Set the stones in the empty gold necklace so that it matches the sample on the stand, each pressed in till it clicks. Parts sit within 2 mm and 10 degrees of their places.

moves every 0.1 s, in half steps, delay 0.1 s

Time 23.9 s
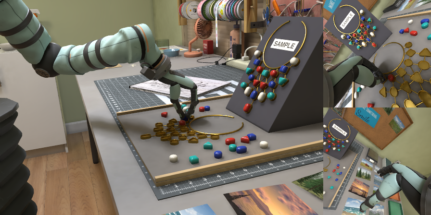C518 R502494365500600500600500491081t513490603i518589604m503590605e464434295 L505567437501600500405501470001t513466604i518454604m503451605e418534468

L498498499t500499499i500499500m500500499
L498496499t500506500i500494501m500496500
L498494499t500511501i500490501m500493500
L498486499t500512501m500493501
L497476496
L498470487t500504500
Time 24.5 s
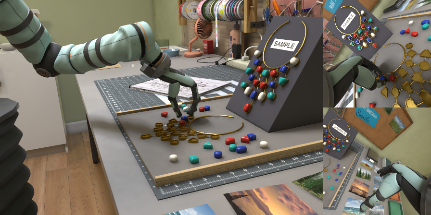C518 R502494365500600500600500491081t513490603i518589604m503590605e464434295 L505566437500600500405500470018t513476605i518445605m503445605e418533468

L498470474t500501500
L500478454
L500484434500502500500e533518466
L498486417e538524452
L498488408e540528435
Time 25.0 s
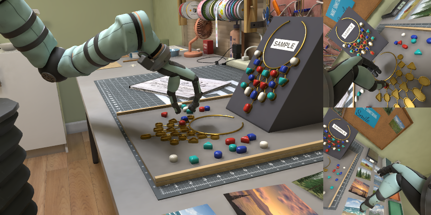C518 R502494365500600500600500491081t513490603i518589604m503590605e464434295 L505560425500600500404500471021t513478605i518444605m503444606e423536463

L499492403e538526427
L500496402e533522424
L499502403e530518425
L499506406e527514430
L500508418
